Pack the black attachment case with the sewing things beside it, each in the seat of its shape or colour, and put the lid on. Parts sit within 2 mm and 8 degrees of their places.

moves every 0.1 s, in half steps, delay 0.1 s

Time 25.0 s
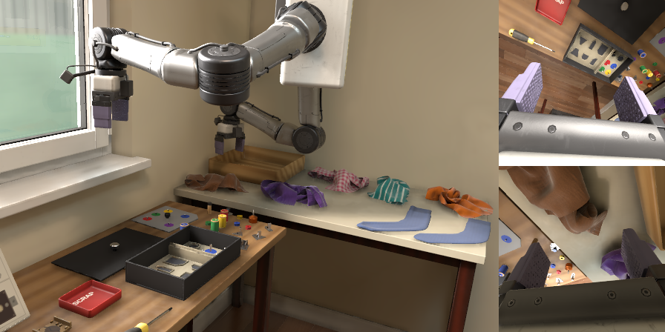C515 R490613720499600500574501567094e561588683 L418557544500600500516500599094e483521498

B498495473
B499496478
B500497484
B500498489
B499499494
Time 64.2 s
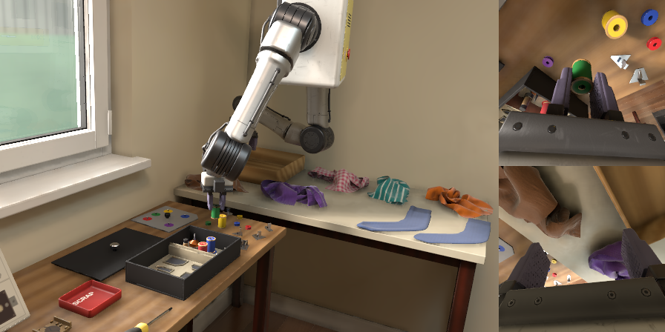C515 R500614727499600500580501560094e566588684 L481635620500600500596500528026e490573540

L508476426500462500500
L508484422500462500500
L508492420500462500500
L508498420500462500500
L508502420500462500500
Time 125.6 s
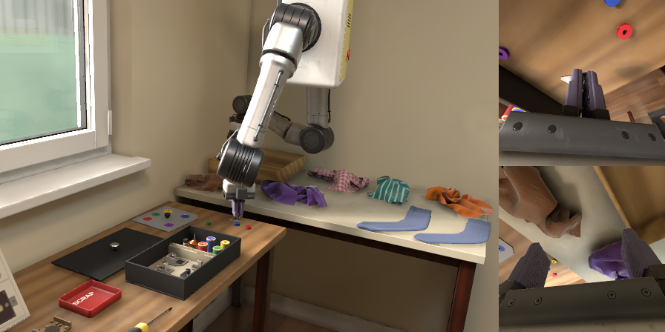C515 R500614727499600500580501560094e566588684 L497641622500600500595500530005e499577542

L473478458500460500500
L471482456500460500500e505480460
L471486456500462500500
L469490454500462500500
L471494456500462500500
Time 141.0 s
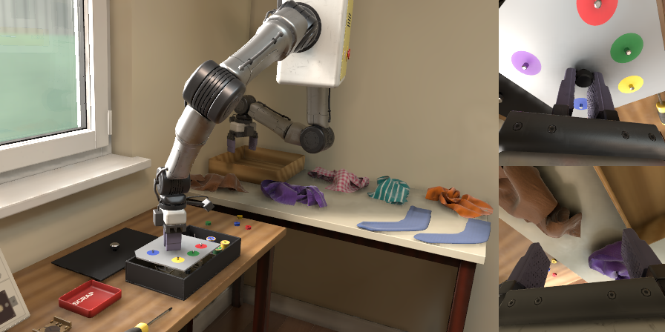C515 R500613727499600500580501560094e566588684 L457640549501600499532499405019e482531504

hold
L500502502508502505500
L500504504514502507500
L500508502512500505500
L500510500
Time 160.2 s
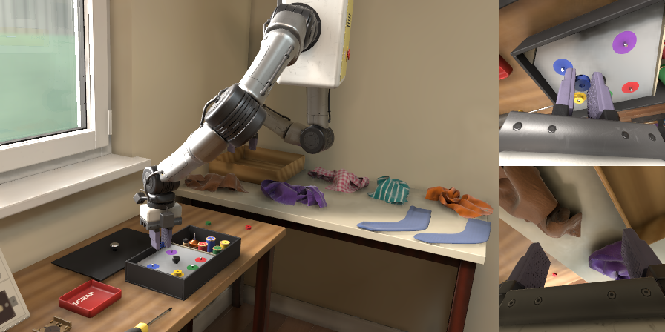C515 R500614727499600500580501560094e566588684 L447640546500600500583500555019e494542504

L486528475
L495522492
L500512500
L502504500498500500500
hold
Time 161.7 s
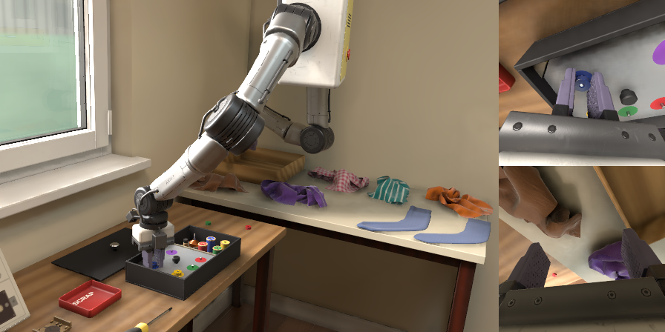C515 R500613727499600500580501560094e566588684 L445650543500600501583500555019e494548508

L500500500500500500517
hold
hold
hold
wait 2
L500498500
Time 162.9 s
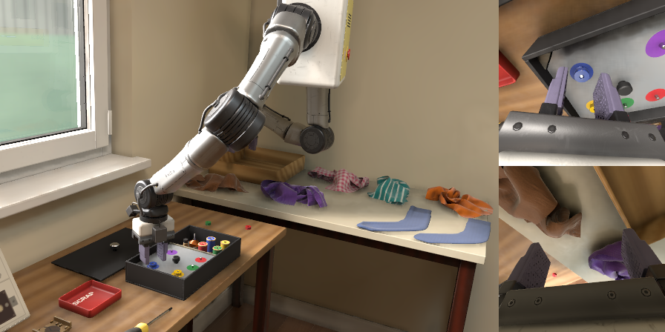C515 R500614727499600500580501560094e566588684 L445644544500600500583500555036e494543505

L517478561
L523488588
L528494602
L530498611
L532500611
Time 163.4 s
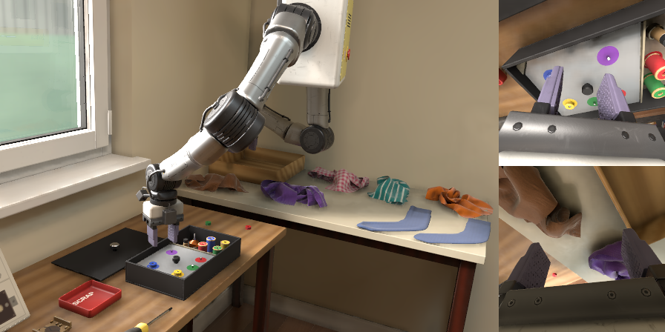C515 R500614727499600500580501560094e566588684 L451639563500600500583500555046e493550510

L532500611
L532500611e490552555
L530500611e487552561
L530500611
L532500611
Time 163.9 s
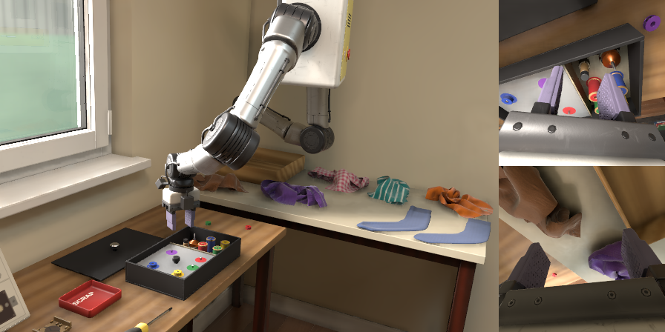C515 R500614727499600500580501560094e566588684 L459639591500600500583500555046e492563524

L532500611
L530502611
L530502611
L532506611
L532512609
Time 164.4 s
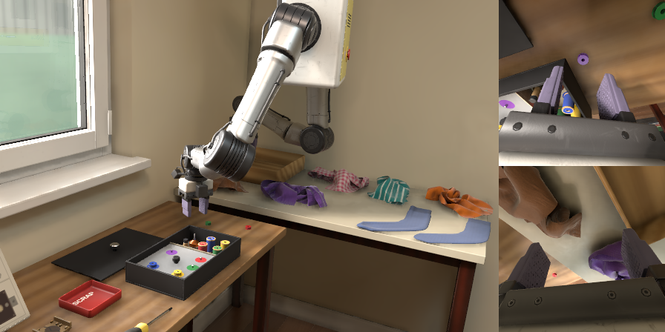C515 R500613727499600500580501560094e566588684 L467639619500600500583500555046e491576545

L530522603
L525532594
L519544570
L513550547
L506542521
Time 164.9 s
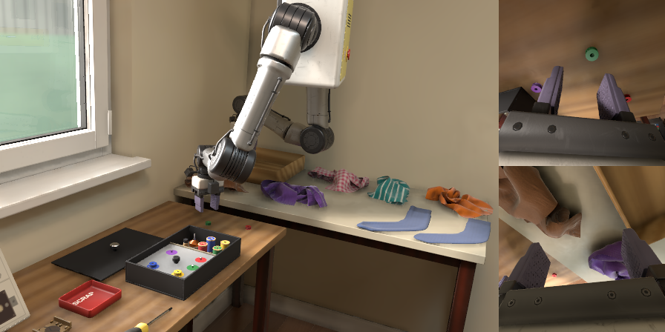C515 R500613727499600500580501560094e566588684 L473647642500600500583500555046e494582566

L504528506
L500512500
hold
hold
L500516500
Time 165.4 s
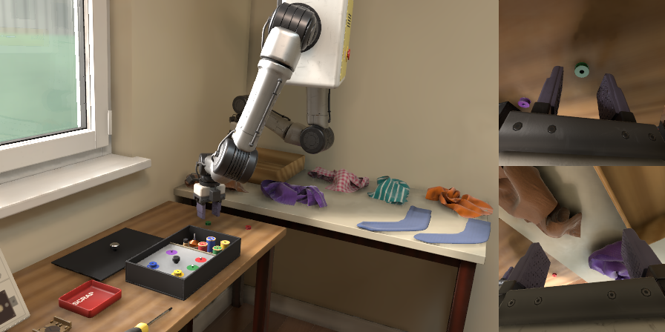C515 R500613727499600500580501560094e566588684 L474652644500600500583500555046e495583568

L500532498498500500484
L502538500
L500528500
L500516500
hold
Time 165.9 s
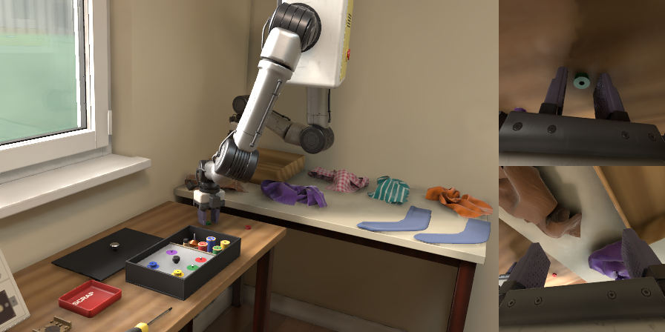C515 R500613727499600500580501560094e566588684 L474659644500600500583500555030e496584571

hold
L500500500500500500470
L500500500e492496499
hold
hold
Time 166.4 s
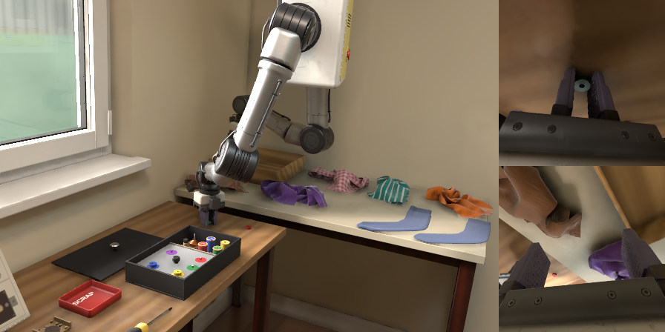C515 R500613727499600500580501560094e566588684 L474659644500600499583500555019e495583571

L500498500
L500486500
L500468498
L499448490500498500500
L500434480500496500500
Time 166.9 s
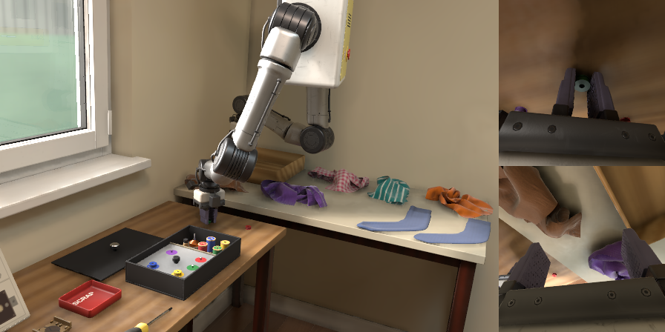C515 R500613727499600500580501560094e566588684 L474655643500600500583500555019e494583568

L499432462500492500500
L498438444500488500500
L498450424500486500500
L499462410500484500500
L498476400500484500500
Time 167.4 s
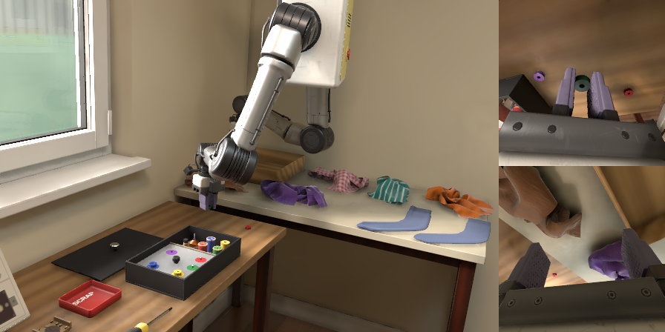C515 R500613727499600500580501560094e566588684 L474640630500600500578500562019e495579550

L498486394498484498500
L498494390498484498500
L498498392500484500500
L498500392500484500500e517448411
L496500391500484500500
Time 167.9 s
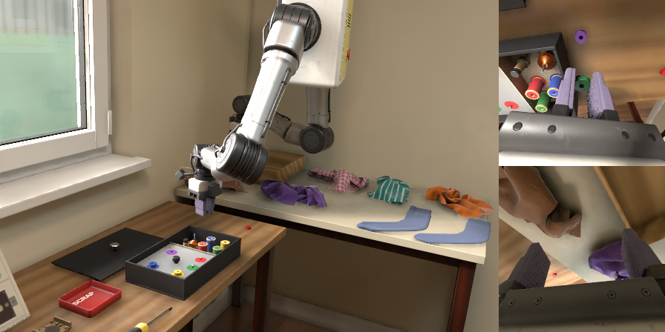C515 R500613727499600500580501560094e566588684 L473637603500600500568500573019e500569527

L494500391500482500500
L498500394500482500500
L498502392500484500500
L496502391500484500500
L496502391500484500500
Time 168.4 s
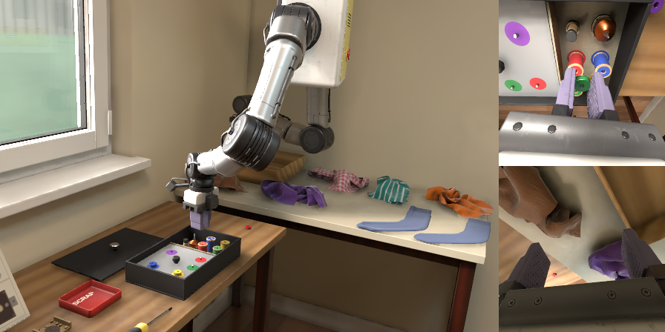C515 R500613727499600500580501560094e566588684 L472637576500600500557500582019e504553508

L498504394500484500500
L498510396500486500500
L497516404500488500500
L498522424498492500500
L500528446
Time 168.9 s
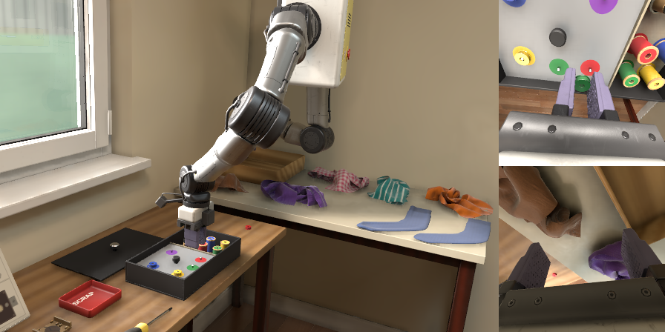C515 R500614727499600500580501560094e566588684 L471640549500600500546500589019e506539498

L500526474500498500500
L501520490
L500510498
hold
hold
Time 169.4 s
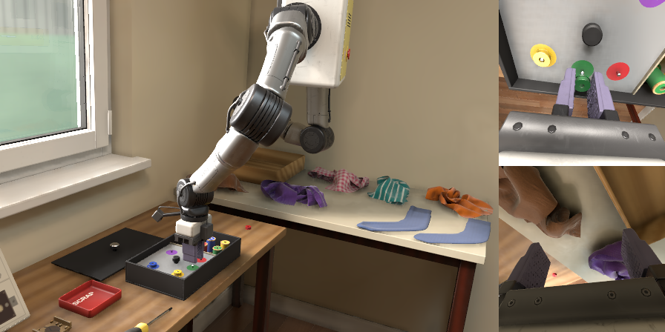C515 R500613727499600500580501560094e566588684 L471644544500600500545500589019e507540499

L500512502
L500522502
L500522502
L500516500500500502500
L500514498
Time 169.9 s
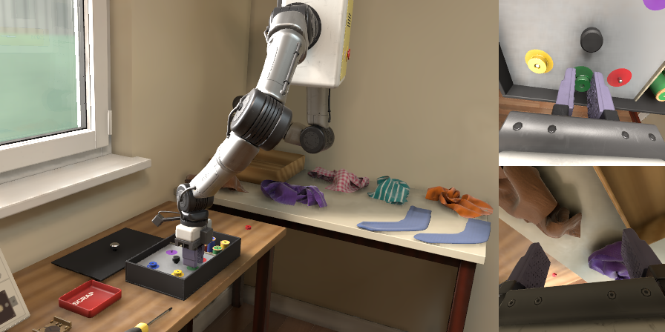C515 R500613727499600500580501560094e566588684 L471648544500600500545500589019e507544501

L502514500
hold
hold
hold
L498500500500500500517
hold
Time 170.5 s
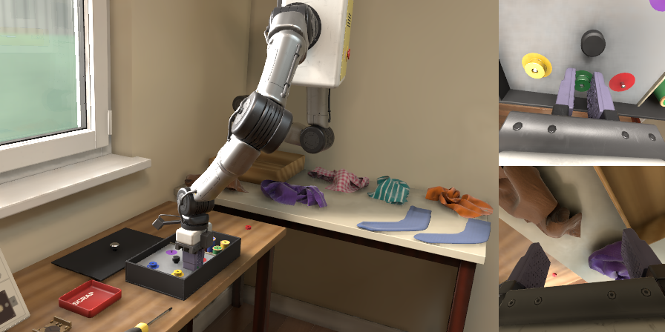C515 R500614727499600500580501560094e566588684 L471650544499600500545500589019e508545501

L500500500
hold
hold
hold
hold
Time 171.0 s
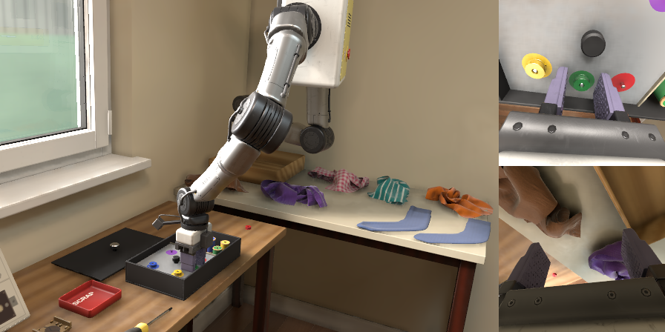C515 R500613727499600500580501560094e566588684 L471650544499600500545500589036e508545501

hold
L500492500
L500478500
L500464502
L502456504
L508462521500500498510
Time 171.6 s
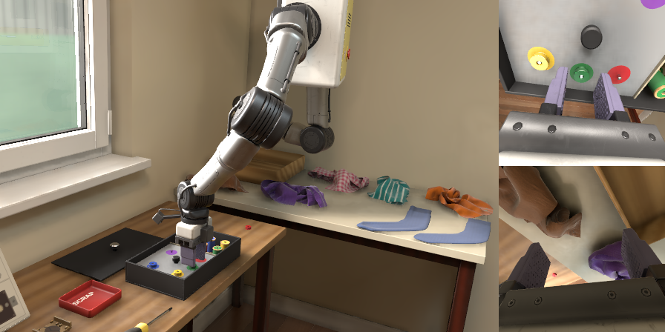C515 R500614727499600500580501560094e566588684 L471644545499600500545500589036e507540499

L517472541
L527482570
L535490591
L541496601
L540500605
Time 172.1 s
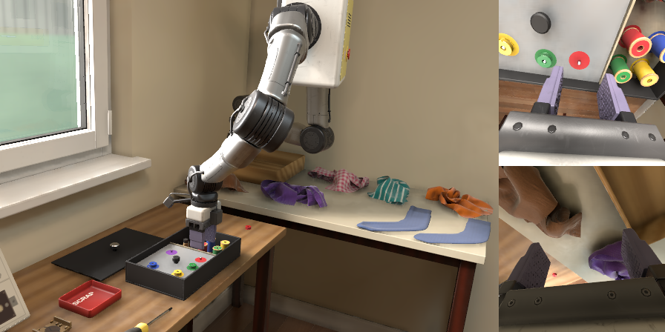C515 R500614727499600500580501560094e566588684 L478639562500600500545500589046e509547502

L540500605e511566547
L540500605
L540500605
L540500605
L540500603
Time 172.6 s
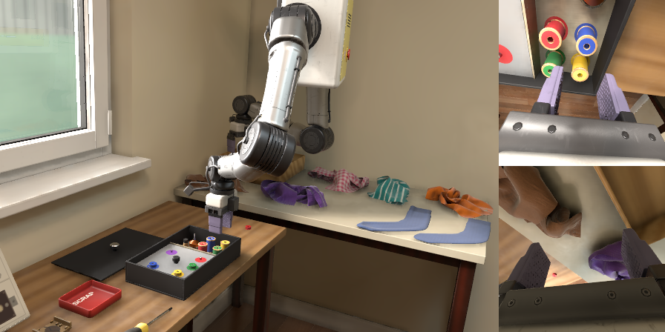C515 R500613727499600500580501560094e566588684 L489639589500600500545500589046e513565517

L540500603
L540500603
L540502605
L540504605
L542508603e515544591
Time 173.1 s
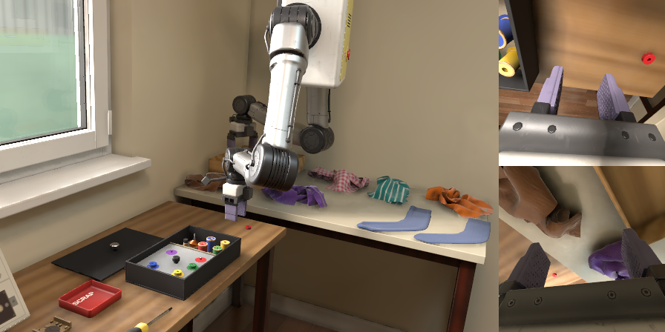C515 R500613727499600500580501560094e566588684 L499639616500600500545500589046e519579538

L541518599e513536589
L535528595
L528540578
L522548554
L512546527
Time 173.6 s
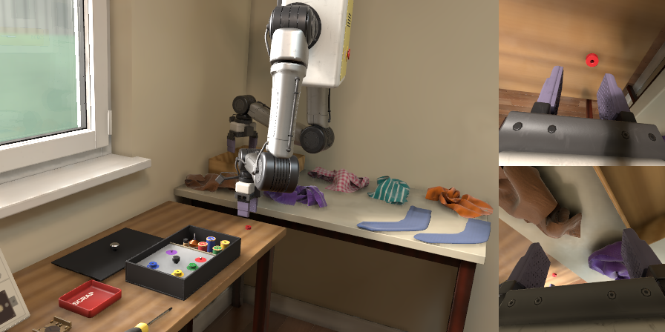C515 R500613727500600500580501560094e566588684 L508648637500600499545500589046e522587558

L505534510
L502520504
L500508500
hold
hold
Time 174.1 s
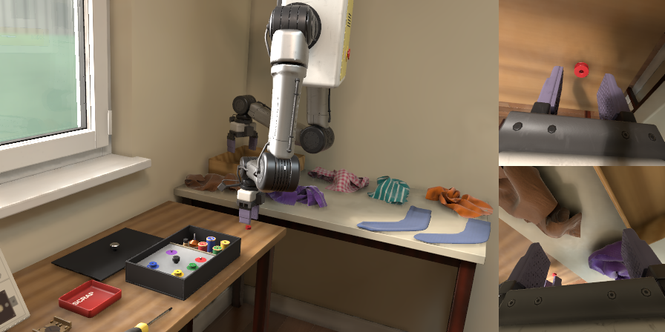C515 R500613727499600500580501560094e566588684 L508652639500600500545500589046e523587561

hold
L500516500
L500532500500500500484
L500536500
L500528500
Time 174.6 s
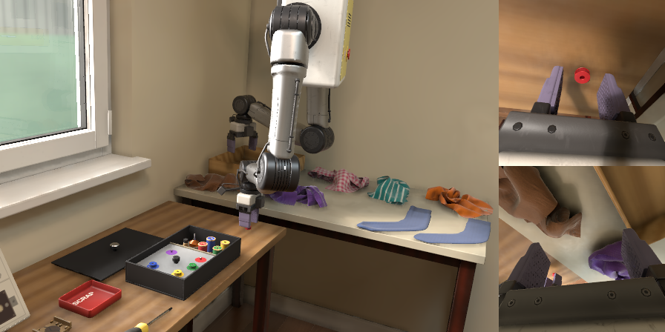C515 R500613727499600500580501560094e566588684 L508657639500600500545500589043e523587562

L500516500
hold
hold
L500500500500500500470
hold
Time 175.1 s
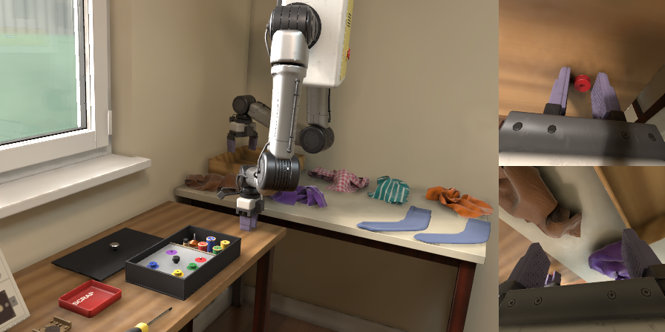C515 R500613727499600500580501560094e566588684 L508659639500600500545500589021e523588563

hold
hold
L500498500
L500486500
L498470498
L497448492500496500500e496496478
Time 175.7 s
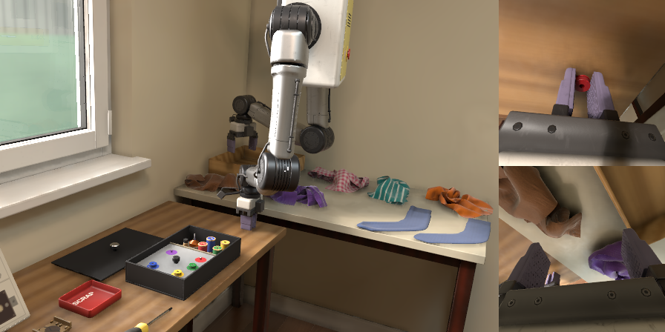C515 R500613727499600500580501560094e566588684 L508658639500600500545500589019e523587562

L493434481500494500500
L487432463500490500500
L480438446500488500500
L471450428500484500500
L464462415498482500500
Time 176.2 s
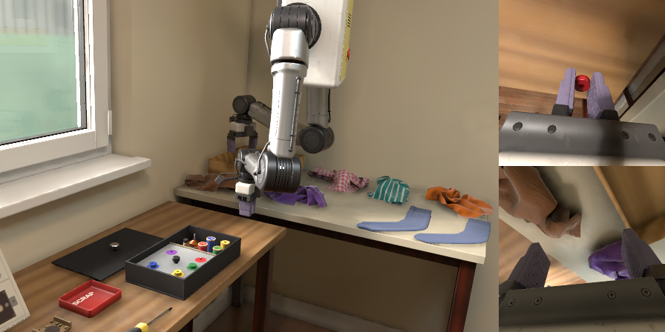C515 R500613727499600500580501560094e566588684 L505642630500600500538500592019e523584549

L461474405498482500500
L461484401500482502500e490460415
L459494399500482502500
L459498399500482500500
L459500399500482500500
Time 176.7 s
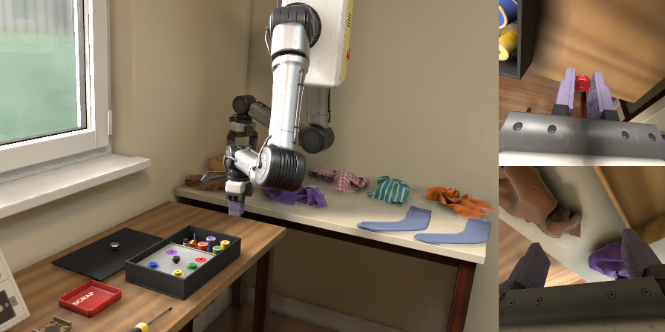C515 R500613727499600500580501560094e566588684 L495637606500600500523500597019e521574528

L461500399500482500500
L460502397498482500500
L459502399498482500500
L459502399500482500500
L461504399500482500500e486438443
